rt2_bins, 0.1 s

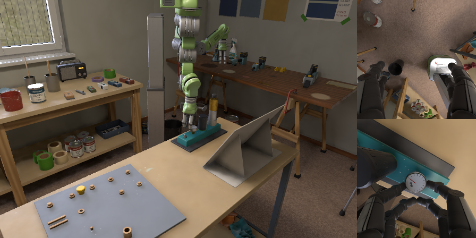R 77 -477 89, -1 0 -100, -32 -95 0, 38, tips 15 -27 147, 18 27 147, -18 7 141, -18 -7 142. L 413 457 233, 0 0 -100, 0 -100 0, 126, tips 18 74 147, 18 -74 147, -18 -74 147, -18 74 147. Base. Camera -44 -1734 751, 4 90 -44, 100 -4 2

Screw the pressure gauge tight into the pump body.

0 128 127 128 128 127 139 179 128 127 128 128 129 128 128 129 128 128 126 128 129 128 128 128 128 128 0 128 128 128 128 128 128 128 128 128 128 128 128 128 128 128
